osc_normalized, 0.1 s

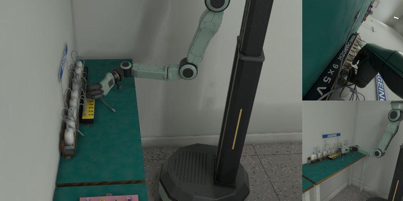R 698 196 70, 94 26 -21, -26 96 2, 6, tips 22 38 128, 24 73 130, 8 52 89, -13 48 79. Base. Camera 147 1731 1114, 11 -82 -56, -99 -15 4

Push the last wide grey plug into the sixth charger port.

[-0.037, -0.013, 0.018, 0.000, 0.000, 0.000, 0.86, 0.000, 0.000, 0.000, 0.000, 0.000, 0.000, 0.000, 0.000, 0.000, 0.000, 0.000, 0.000, 0.000, 0.000, 0.000]
